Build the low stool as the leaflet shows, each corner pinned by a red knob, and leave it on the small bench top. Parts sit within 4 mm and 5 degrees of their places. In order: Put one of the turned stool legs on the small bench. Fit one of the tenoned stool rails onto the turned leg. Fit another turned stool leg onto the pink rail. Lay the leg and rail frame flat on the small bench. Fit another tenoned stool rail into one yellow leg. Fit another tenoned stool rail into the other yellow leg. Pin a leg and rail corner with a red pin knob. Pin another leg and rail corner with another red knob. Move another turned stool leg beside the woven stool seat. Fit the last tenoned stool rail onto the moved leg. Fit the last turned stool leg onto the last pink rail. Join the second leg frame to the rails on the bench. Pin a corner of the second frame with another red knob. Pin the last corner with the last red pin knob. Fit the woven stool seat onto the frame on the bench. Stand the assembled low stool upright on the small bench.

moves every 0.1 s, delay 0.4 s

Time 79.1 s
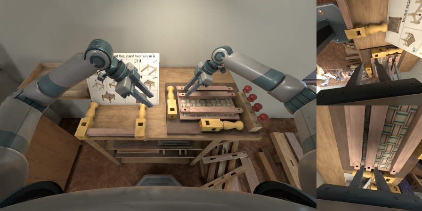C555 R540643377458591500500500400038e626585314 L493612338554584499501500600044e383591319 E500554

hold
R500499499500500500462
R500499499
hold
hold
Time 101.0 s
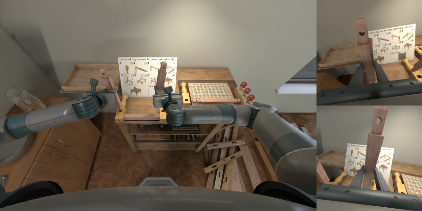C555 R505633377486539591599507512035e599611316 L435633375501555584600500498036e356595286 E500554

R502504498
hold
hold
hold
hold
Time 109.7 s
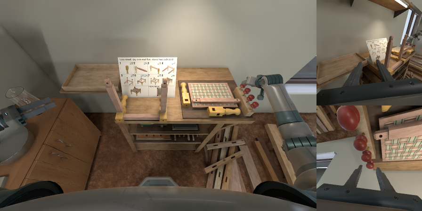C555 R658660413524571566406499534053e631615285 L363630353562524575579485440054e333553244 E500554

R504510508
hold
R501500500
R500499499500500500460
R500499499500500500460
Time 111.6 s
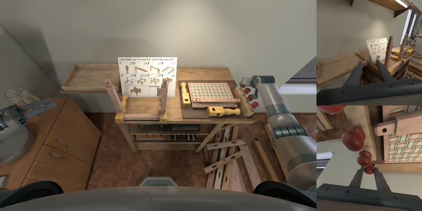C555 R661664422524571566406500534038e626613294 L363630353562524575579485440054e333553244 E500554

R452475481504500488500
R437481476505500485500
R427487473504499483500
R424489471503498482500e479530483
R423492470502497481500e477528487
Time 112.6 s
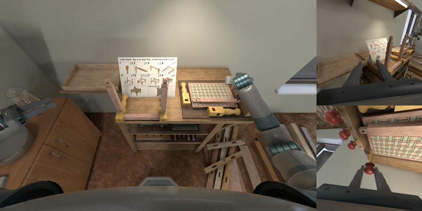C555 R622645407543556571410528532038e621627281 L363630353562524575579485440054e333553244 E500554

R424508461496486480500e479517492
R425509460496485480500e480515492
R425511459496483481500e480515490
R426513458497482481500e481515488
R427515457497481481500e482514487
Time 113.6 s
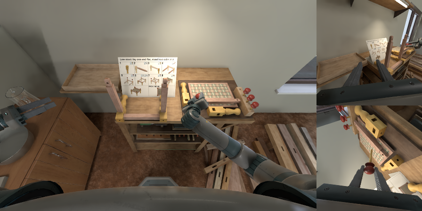C555 R555653374535536587438578493038e604642272 L363630353562524575579485440054e334553244 E500554

R425517456504478483500e478511490
R425517457505478483500e476510492
R423517458505478483500e474510495
R423518459506478483500e473509497
R422518461506477484500e471508501
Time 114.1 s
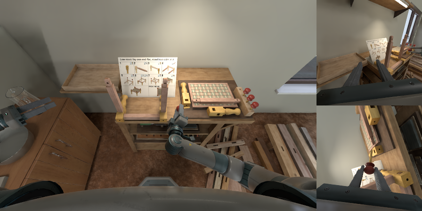C555 R527659358517527595462590481038e595647267 L363630353562524575579485440054e334553244 E500554

R421520464506477484500e469506504
R419522467506476484500e468505508
R418525470505475484500e466503512
R417528473504474485500e466500517
R417530477503472486500e466497522
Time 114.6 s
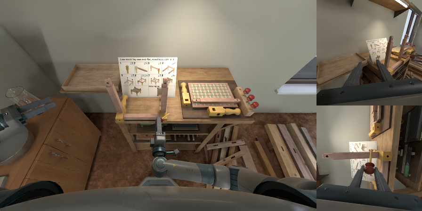C555 R494667342492518598491598482038e584651265 L363630353562524575579485440054e334553244 E500554

R417533481502471486500e466494527
R418535485501470486500e465492531
R424535488500471488500e465489532
R433533493499474490500e467488532
R454526501498481493500e475488527
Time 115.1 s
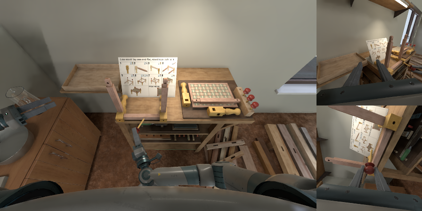C555 R459679331460516590519598491038e569651272 L363630353562524575579485440054e334553244 E500554

R473518508498488495500e483491520
R489509509
hold
R500500502
hold
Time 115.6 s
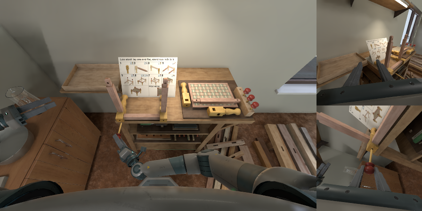C555 R434691329436523573533594499038e557647283 L364630353562524575579484440054e334553244 E500554

hold
hold
R501498505501500500500
R502498510502499499500
R502498515
R502498518
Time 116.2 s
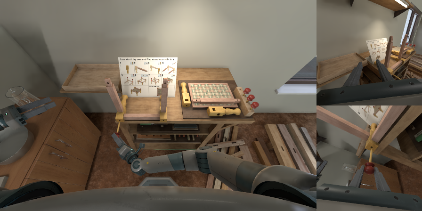C555 R432693331434525571534594499038e556646284 L364630353562524575579485440054e334553244 E500554

R501499520
R501499521
R501499521
R501499521
R502499521e495493512
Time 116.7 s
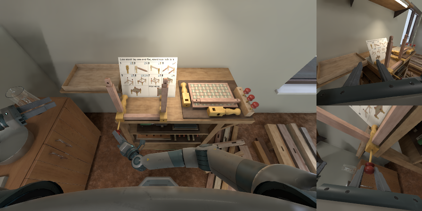C555 R433692337434524571535594501038e556645287 L364630353562524575579485440054e334553244 E500554

R501499520e495492513
R502499521
R501499521
R501499519
R501498516
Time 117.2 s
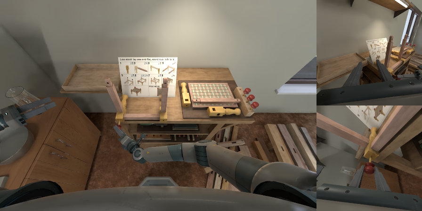C555 R433692346434524571535594501038e555642292 L364630353562524575579485440054e334553244 E500554

R502498510
hold
R501499501
R501499500
hold
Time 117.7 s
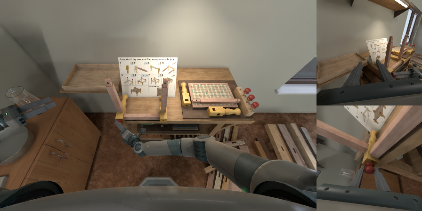C555 R433692354434524571535594501038e554640295 L364630353562524575579485440054e334552244 E500554

hold
R501499500500500500520
hold
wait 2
R506497493
R514494484
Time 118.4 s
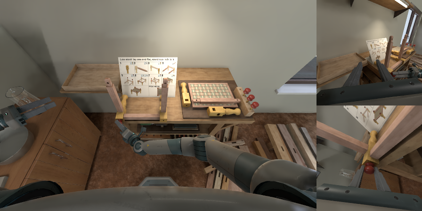C555 R433692355434524571535594501058e554640295 L364630353562524575579485440054e334553244 E500554

R530489477498503501500
R548483474496507504500e547506489
R565477481492513507500e556505486
R577474492488518510500e559504483
R583473502485523512496e557503479
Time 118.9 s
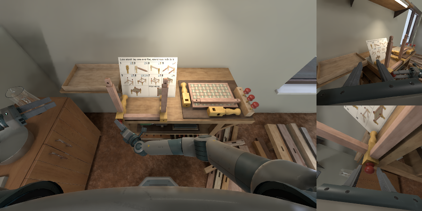C555 R436692352434525571536593501058e559641294 L364630353562524575579484440054e334552244 E500554

R587474508483526514500e554501477
R588475511483528515500e550499476
R590476512484529515500e546497477
R590478514484530515500
R591479516485530515500
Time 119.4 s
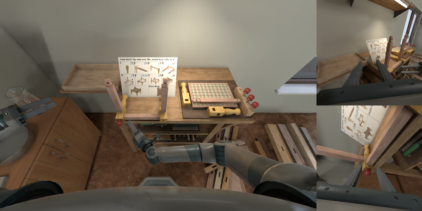C555 R463682347448530580522595479054e583642287 L363630353562524575579485440054e334553244 E500554

R591482517486531515500e536493481
R591484519487531515500e534491485
R590485522488532516500e531490489
R590487524489532516500e529489491
R589489526490531515500e526488494
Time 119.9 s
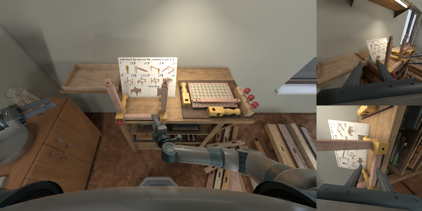C555 R500673353475542587488588454054e602640277 L363630353562524575579485440054e334553244 E500554

R587490528491531515500e525486497
R586491529492530514500e523485501
R585491531493529514500e522483503
R584491531494528513500e521483505 L501499499
R583490532495527512500e520482507
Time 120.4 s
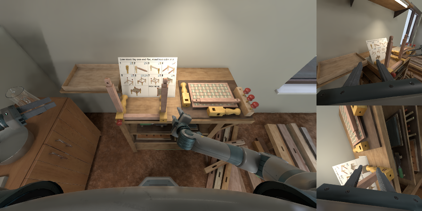C555 R537668362503555583449572454054e615635274 L363630353562524575579485440054e334553244 E500554

R583488531496525511500e520481508
R583487531496524511500e520480509
R582487529496522511500e520479508
R582486528497522512500e519478508
R582486525497521513500
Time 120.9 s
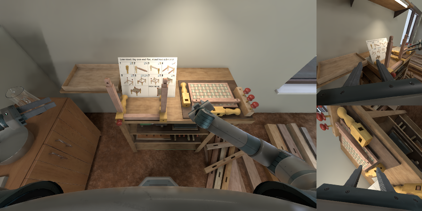C555 R572665376523565572421556475054e624627275 L363630353562524575579485440054e334553244 E500554

R583486523497520514500
R582485521496519515500
R583486518496518517500
R582486516496518518500
R582487514495517520500
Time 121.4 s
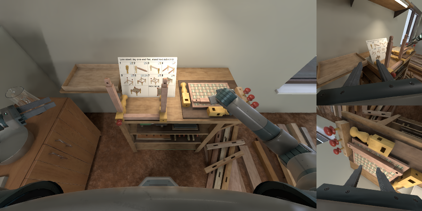C555 R606660388532574559408540500054e633618278 L363630353562524575579485440054e333553244 E500554

R578489513495516520500
R573493512495515520500
R556500511496512516500
R536507509
R517510507499503504500
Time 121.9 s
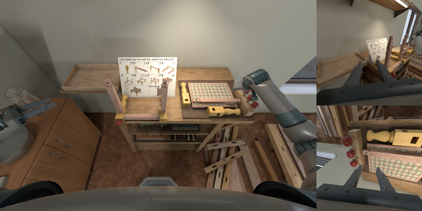C555 R640654395525585546404516522054e639607282 L363630353562524575579485440054e333553244 E500554

R506508503
hold
hold
hold
hold
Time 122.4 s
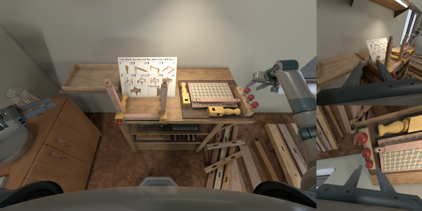C555 R659656400514591539406500534054e638603289 L363630353562524575579485440054e333553244 E500554

hold
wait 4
R501508502
R503516505
R504525509
R504528511
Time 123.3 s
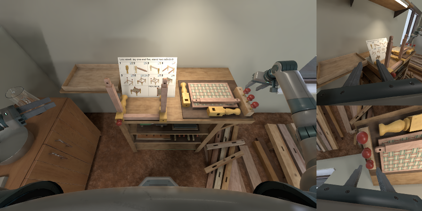C555 R659656400515591539406501534054e638603289 L363630353562524575579485440054e333553244 E500554

R504525510
R503519508
R502512504
hold
R501501500
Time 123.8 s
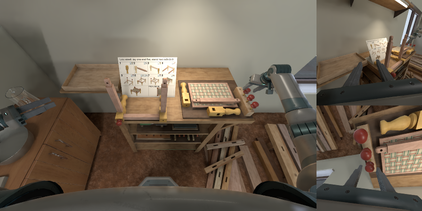C555 R660666404515591539406501534054e633605294 L363630353562524575579485440054e333553244 E500554

R501500499500501500460
R501499499500501500460
R500499499500500500460
hold
hold
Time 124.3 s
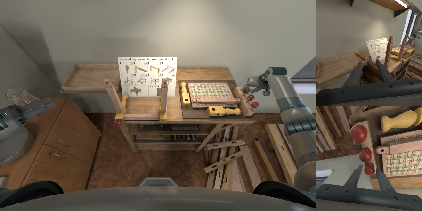C555 R661669405515591539406501534054e631605296 L363630353562524575579485440054e333553244 E500554

hold
R501499499500500500460
R501499499500500500490
R500499499500500500490
R500499499501500500490
hold
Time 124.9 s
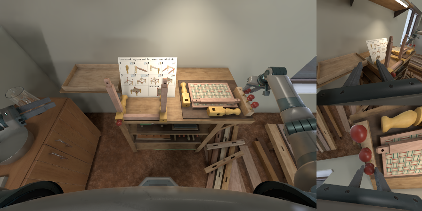C555 R661669405515591539406501534038e631605296 L363630353562524575579485440054e333553244 E500554

hold
hold
hold
hold
R501487499
R501473499
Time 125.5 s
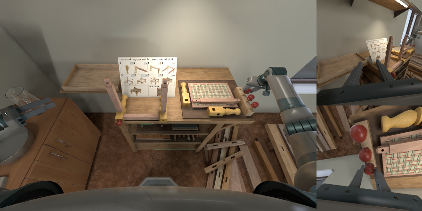C555 R661669405515591540406501534038e632605295 L363630353562524575579485440054e333553244 E500554

R501459499
R498454499
R486457498502497494500
R469466498505493487500e509502485
R449477496508488478500
R433484494511484473500
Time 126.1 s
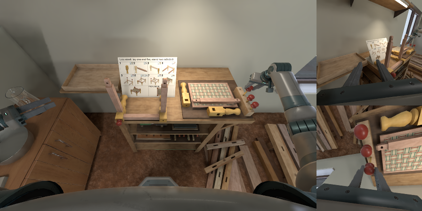C555 R661658405515590540406501535038e634602295 L363630353562524575579485440054e333553244 E500554

R423491491512481471500
R419494487513480470500
R419498481513479472500
R419501475513478474500
R423506468513477476500
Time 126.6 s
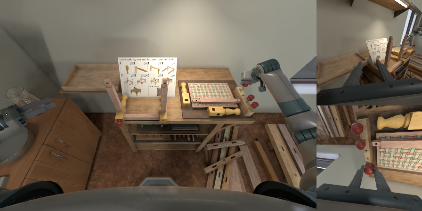C555 R640648404534578553406527520038e637608286 L363630353562524575579485440054e333553244 E500554

R426510462513477478500e496523468
R430514456513477479500
R432517453512478479500
R434521451512479478500
R434522451511480476500e485525469
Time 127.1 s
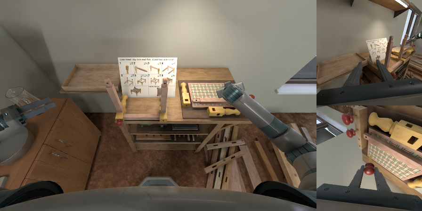C555 R607650394538551577420559500038e633619274 L363630353562524575579484440054e334553244 E500554

R433524452510480474500e481525474
R432525454509481472500e479523479
R431526455508480471500e477522483
R430527455506480471500e477520486
R430529454505479471500e479518489
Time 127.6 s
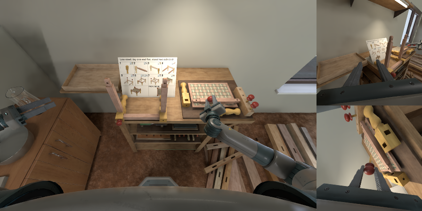C555 R579658374525527593446583490038e629629261 L363630353562524575579485440054e333553244 E500554

R430530454504478473500e481515491
R430531453503477474500e483513493
R430532453503476476500e484511495
R431533452502475478500e485510497
R432534451502475480500e485509499
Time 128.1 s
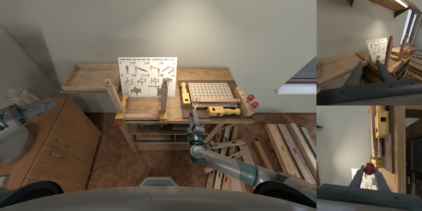C555 R549670356505512599488599488038e620637254 L363630353562524575579485440054e334553244 E500554

R436533452502475482500e486508501
R443530457502477484500e486507503
R459524474501483488500e488505507
R475517492500489493500
R488510502
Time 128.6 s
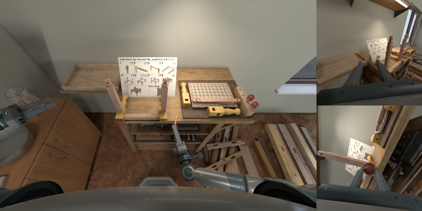C555 R520684336474512596523597494038e613642253 L363630354562524575579485440054e334553244 E500554

hold
R500501501500499499500
hold
R501499499
hold
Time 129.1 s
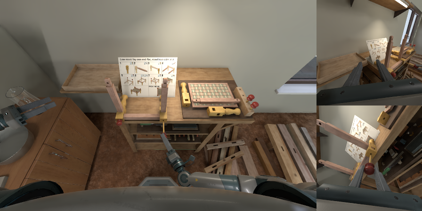C555 R508692331460515591534594500038e609643255 L363630354562524575579485440054e334553244 E500554

R501499502501500499500
R502499506502500497500
R503499512502499496500
R502499517
R502499520
R501499520
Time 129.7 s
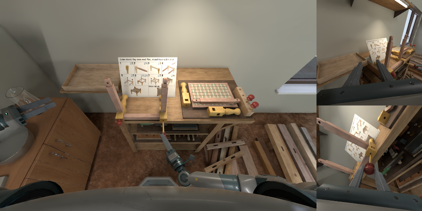C555 R508692331460515590535594500038e609643256 L363630354562524575579485440054e334553244 E500554

R501499521
R501499521
R501499521
R501499521
R501499521e495498515
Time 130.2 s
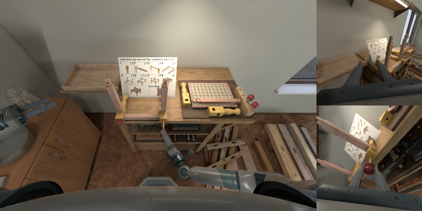C555 R509692339460515590538592502038e609643260 L363630354562524575579485440054e334553244 E500554

R501499521e495498515
R501499520e495498514
R501499518e495499512
R501499513e496500509
R501499507e497500506
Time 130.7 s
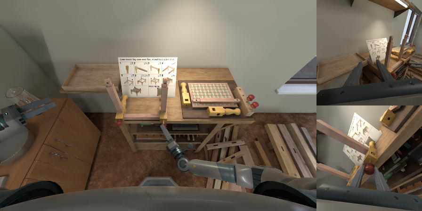C555 R509692348460515590538592502038e607642266 L363630353562524575579485440054e334553244 E500554

hold
hold
hold
R501499499501500500520
hold
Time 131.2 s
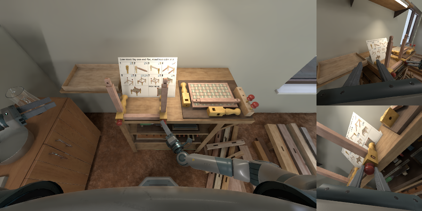C555 R509692354460515590538592502038e607641269 L363630353562524575579485440054e334553244 E500554

hold
hold
R504498493
R509497482
R519492472498502503506
